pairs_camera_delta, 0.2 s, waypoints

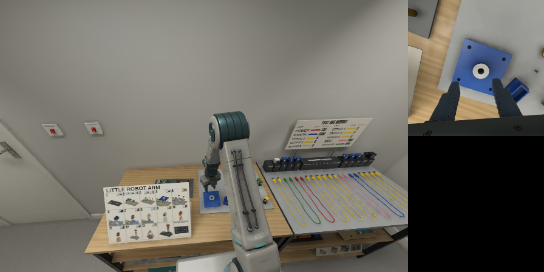R 37 318 827, 0 82 57, 88 -27 39, 44. Base. Camera 858, 0 -82 -57

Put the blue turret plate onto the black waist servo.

position x=+12 y=+26 z=+13 rotation rx=+0.0 ry=+1.4 rz=+0.5 | base forward=+0 left=+0 turn_left=+0.0
